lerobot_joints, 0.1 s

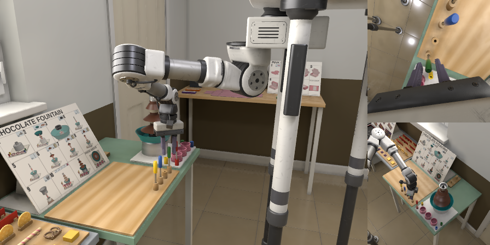R joints -40 101 114 136 98 68 140, 535 -114 102, -1 4 -100, 82 58 1, 32. Torso joints 674. Base. Camera 176 947 562, 26 -92 -29, -96 -27 0
{"j1.pos": -39.8, "j2.pos": 101.0, "j3.pos": 113.7, "j4.pos": 135.5, "j5.pos": 98.3, "j6.pos": 68.1, "j7.pos": 139.8, "grip.pos": 29, "t1.pos": 674.1, "forward.pos": 0.0, "left.pos": 0.0, "turn_left.pos": 0.0}

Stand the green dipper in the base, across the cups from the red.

{"j1.pos": -39.8, "j2.pos": 100.9, "j3.pos": 113.8, "j4.pos": 135.5, "j5.pos": 98.4, "j6.pos": 68.1, "j7.pos": 139.8, "grip.pos": 0, "t1.pos": 674.1, "forward.pos": 0.0, "left.pos": 0.0, "turn_left.pos": 0.0}
